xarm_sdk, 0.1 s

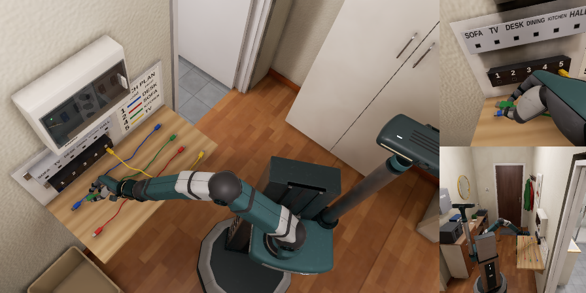R 15 -731 126, 48 -61 -63, -79 -61 0, 4, tips 16 32 124, 16 58 125, 7 45 63. Base. Camera 401 -311 1373, -49 2 -87, -15 98 11
arm.set_servo_cartesian([15.3, -731.2, 126.4, -179.8, -51.0, -52.4])
arm.set_gripper_position(38)
arm.move_thumb(15.9, 32.0, 124.2)
arm.move_index(15.8, 57.7, 125.4)
arm.move_middle(6.8, 44.9, 62.6)
base.move(0.0, 0.0, 0.0)

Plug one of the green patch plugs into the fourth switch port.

arm.set_servo_cartesian([16.3, -731.5, 126.2, -179.8, -51.0, -52.3])
arm.set_gripper_position(0)
arm.move_thumb(17.0, 44.5, 120.3)
arm.move_index(18.1, 44.9, 120.4)
arm.move_middle(6.7, 44.9, 62.4)
base.move(57.9, -2.2, -4.7)
